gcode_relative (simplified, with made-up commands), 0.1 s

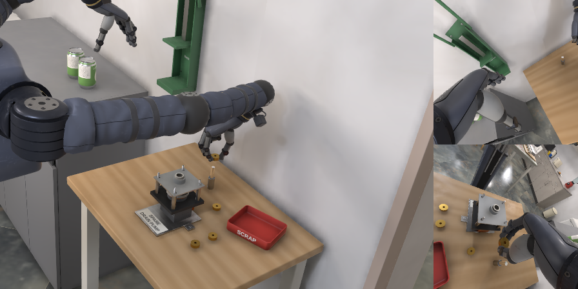R 612 -150 172, 4 3 -100, -84 54 -2, 16, tips 15 32 124, 24 62 125, 6 64 126, -10 43 56, -22 42 51. L 479 182 402, 0 0 -100, -100 0 0, 96, tips 15 12 123, 21 -106 124, 4 -106 125, -13 -107 122, -28 -104 102. Camera -303 -1082 958, 61 62 -50, 76 -64 12

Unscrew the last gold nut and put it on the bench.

T1 G91 G1 X10.7 Y-4.1 Z-5.1 A0.5 B0.0 C-10.3 S1.7
